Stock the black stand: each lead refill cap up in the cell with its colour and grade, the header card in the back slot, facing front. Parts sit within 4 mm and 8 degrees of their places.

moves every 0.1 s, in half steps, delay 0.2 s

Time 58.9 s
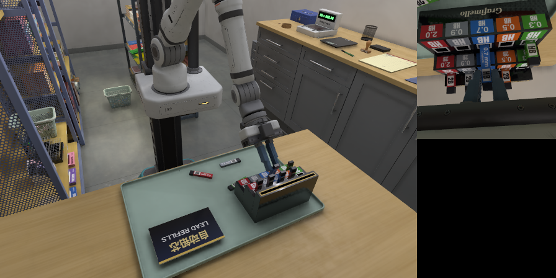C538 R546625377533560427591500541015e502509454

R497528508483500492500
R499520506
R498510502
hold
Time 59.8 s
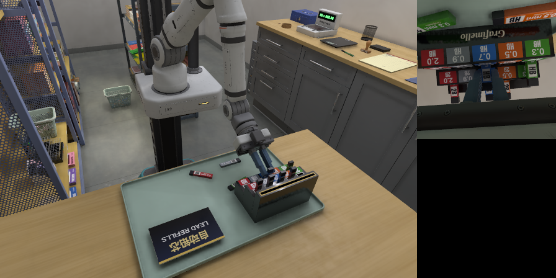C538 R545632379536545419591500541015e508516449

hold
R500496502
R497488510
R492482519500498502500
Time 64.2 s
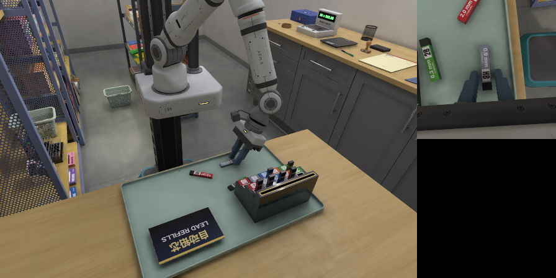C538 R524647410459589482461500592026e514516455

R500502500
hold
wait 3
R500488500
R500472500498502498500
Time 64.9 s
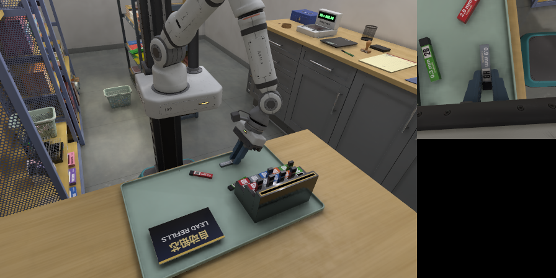C538 R524647410459589482461500592015e514516455

R503450494493512487500
R507438489491522475500
R512444483490532465500
R514458481490540461500
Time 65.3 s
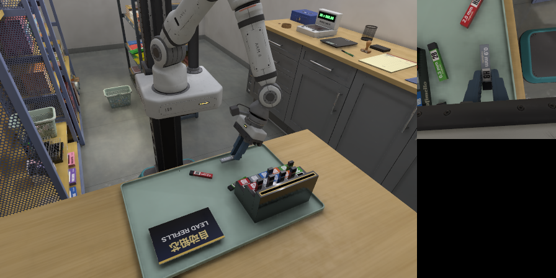C538 R525637408468593482471509595015e508509459

R515468477490544459500
R515472475490544459500
R513476475492544461500
R515480475492546461500
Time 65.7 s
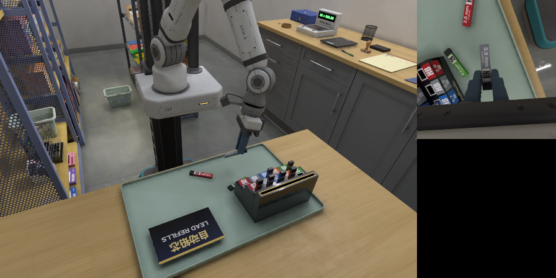C538 R528631404487597482501519598015e498502462

R515480473492546461500
R513480473490546461500
R513482471490544463500
R516484468490544465500
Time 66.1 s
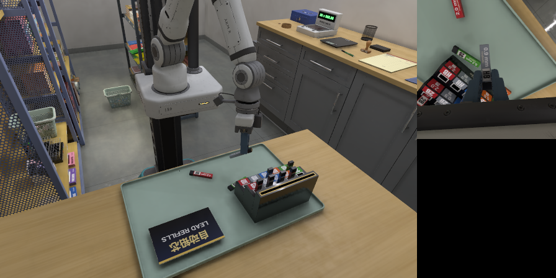C538 R531627398510596475542519589015e492499463

R517482460486538464500
R515480455480532466500
R517480452473522467500
R518480448469516470500
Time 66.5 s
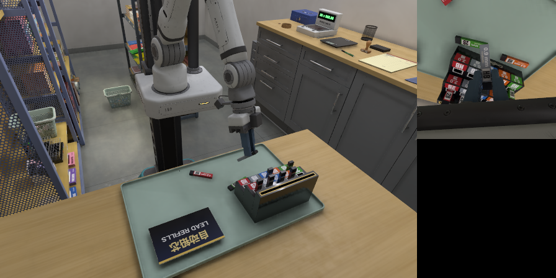C538 R533623391523589462566514574015e489498463

R516486447471522471500
R511488451477532469500
R510496461485536470500
R507500469489534473500
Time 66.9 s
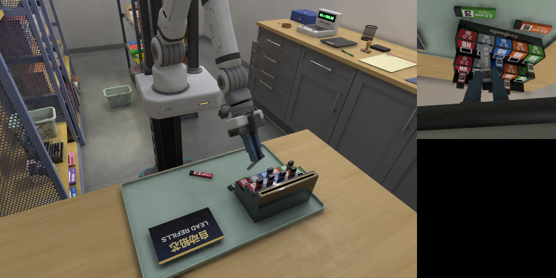C538 R536620380532574441580512559015e490500460

R504504478494526479500
R501506488497516488500
R501504494
hold
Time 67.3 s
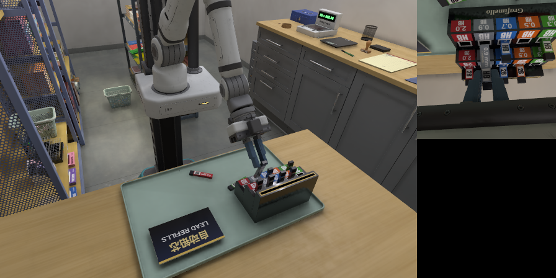C538 R537621375531566431591501542015e493503457

hold
R500500502
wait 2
R503506494
R505512490
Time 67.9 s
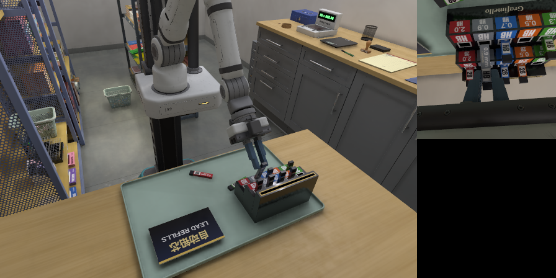C538 R538621375531566431591501541015e494503457

R507514489498502498500
R505512490494502497500
R500514502485500492500
R495518511475498489500
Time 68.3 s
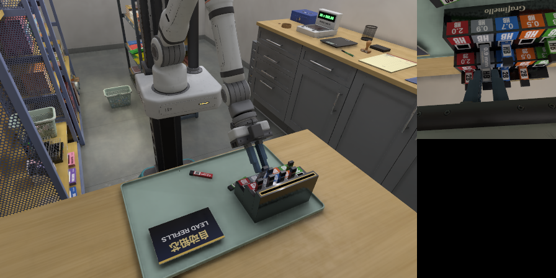C538 R539624373531564430591501541015e496506454

R494526515473500487500
R495530511477500489500
R497528508485500492500
R498522504490500495500
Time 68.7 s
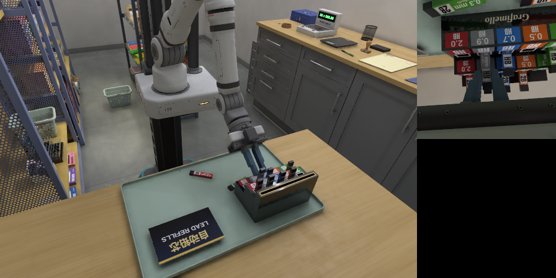C538 R537630375535548419591501541015e501512448

hold
R500504502
hold
hold
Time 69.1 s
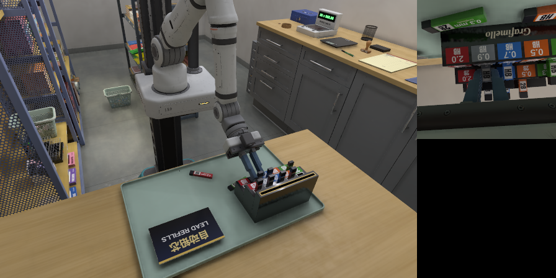C538 R537632376536545418591501541015e503516445

R500498500500500500511
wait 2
R498496502
R495488510
R490482519502500500500
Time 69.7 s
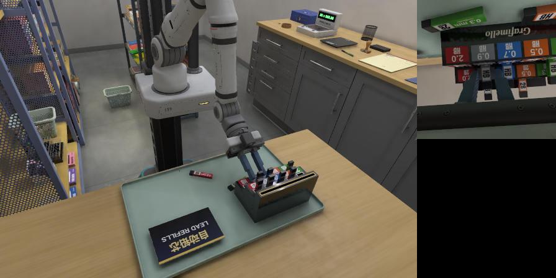C538 R537632376536545418591501541026e503516445

R477478528511510495500
R466480531519520490500
R459490526528532483500
R456502517535540478500
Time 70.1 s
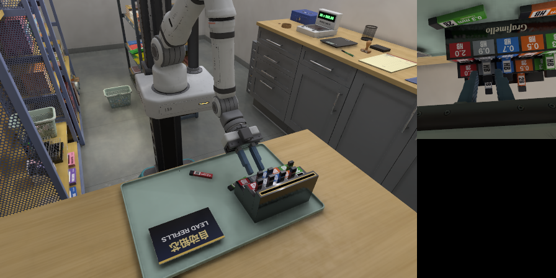C538 R533627381532549419594495534026e499510451

R457508511537546474500
R459510510535546474500
R461510510533546473500
R463510510533546471500
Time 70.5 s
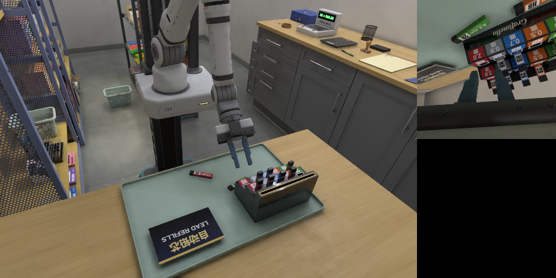C538 R524628384519564425596473501026e495504456

R463508510533546471500
R465510510531546471500
R465510510531546471500
R467510510531546471500
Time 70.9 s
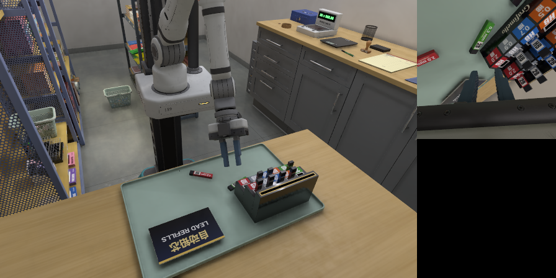C538 R517631386511577437583458463026e491502458

R462510512531542471500
R460512514533538473500
R458514516537528476500
R458514516537522476500
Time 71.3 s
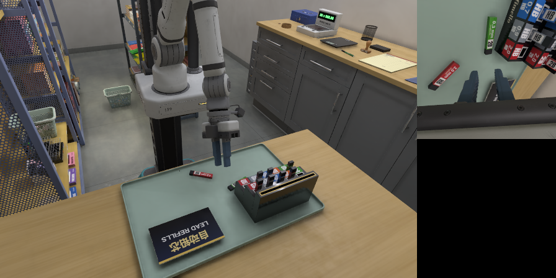C538 R509633389511588453557456431026e485500457

R456514515537524476500
R460514516537530474500
R466512512533536471500
R473510511531542471500
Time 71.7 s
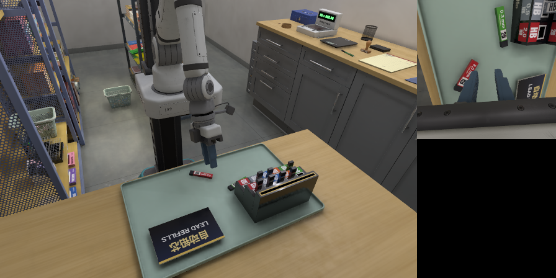C538 R502635391520594471539466414026e476501453

R477510510531546473500
R479510508531546473500
R481510506527542475500
R483510506522536478500
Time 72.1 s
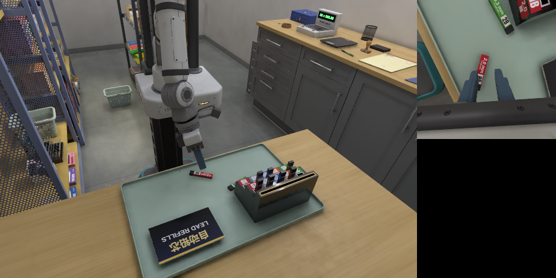C538 R496637393533593485505483402026e470503448

R489510505518526484500
R494510503511516489500
R496506502505508494500
R498502500
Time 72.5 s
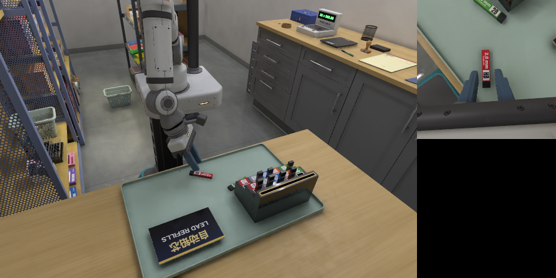C538 R493639394543590490480499402026e466506444

hold
hold
R500510500500498502500
R502522502
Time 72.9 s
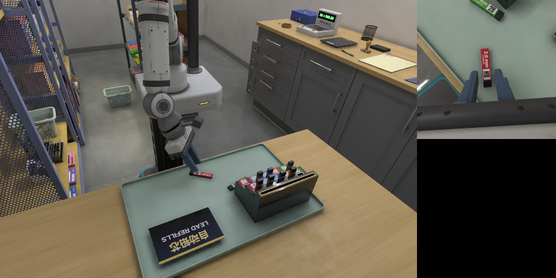C538 R493640394544589490478500402026e465506444

R502530500
R500530500
R498522500
R500512502
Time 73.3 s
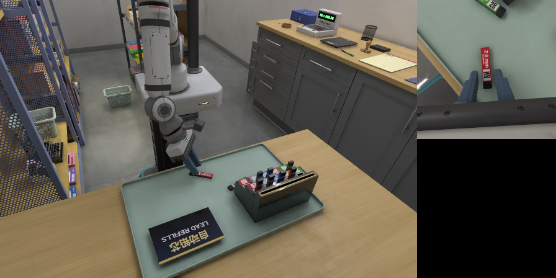C538 R493645394544589490479500402026e466509440

R500506500
R500504500500500500486
hold
hold
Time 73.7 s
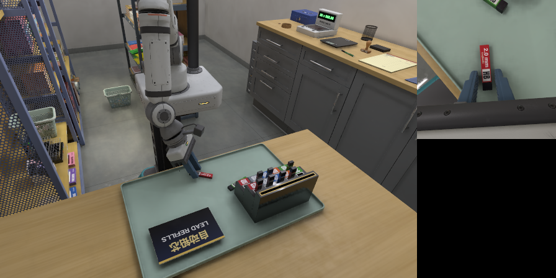C538 R493647394544589490479500402026e466510439

R500500500
hold
hold
hold
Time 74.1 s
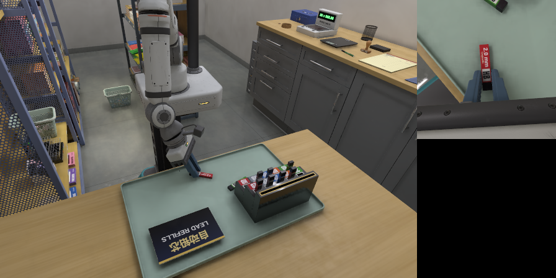C538 R493648394544589490479500402015e466510439

hold
R500488500
R500472500498498502500
R504452496489486507500
R511442493479472512500
R515448490472460517500
R515460490472452521500
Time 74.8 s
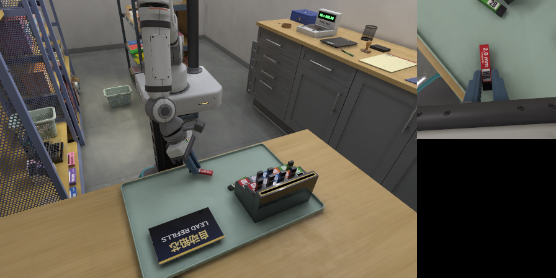C538 R494641394542590488485494401015e467505446

R515472488473450523500
R518476486473450523500
R520480486474450521500
R520480486474450521500
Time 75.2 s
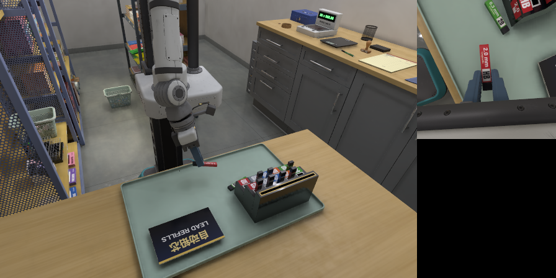C538 R497633392532593483520475405015e471500453

R520482486473450523500
R522482484471452523500
R524482483471454523500
R526482481472456521500
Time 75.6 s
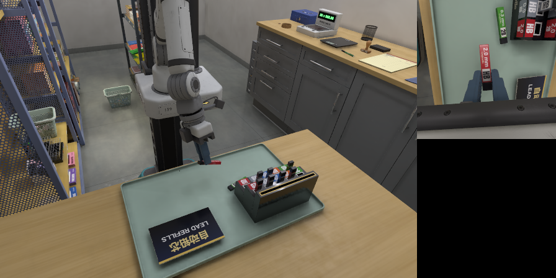C538 R501629389524594475557465425015e475498457

R535482476470462521500
R541480472466468518500
R552478467462474514500
R556476464460478512500
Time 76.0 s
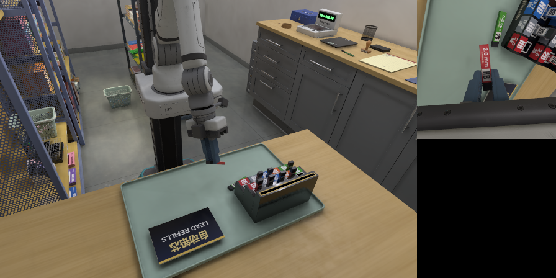C538 R507625384519590462581463454015e479498459

R554480468462474516500
R547486473466466520500
R539490478469460523500
R534492480471456525500
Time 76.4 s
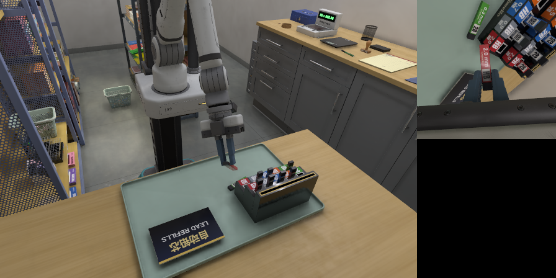C538 R518621377518580442591464480015e485499459

R530496483473454527500
R530498485473454527500
R528500487475458525500
R523502490479464522500
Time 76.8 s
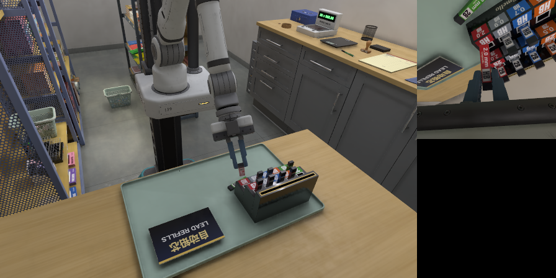C538 R526620373525570433597485520015e488501457

R517506494484474514500
R509506495491484509500
hold
hold
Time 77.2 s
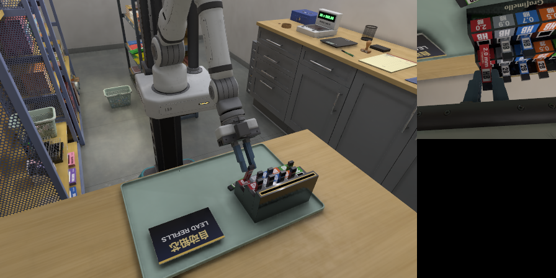C538 R529621371530565431592499539015e489503454

R500500500500500500500
hold
hold
R502506496
R505512490
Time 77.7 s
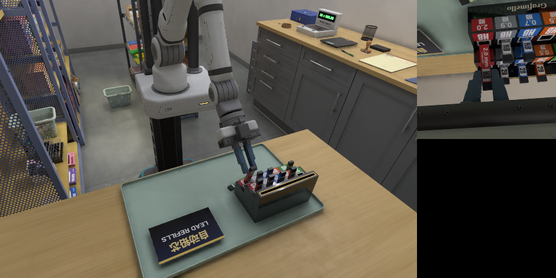C538 R529621371531565431591500541015e490503454

R505514489498500500500
R503512492494500497500
R498514502485500492500
R495518511475498489500
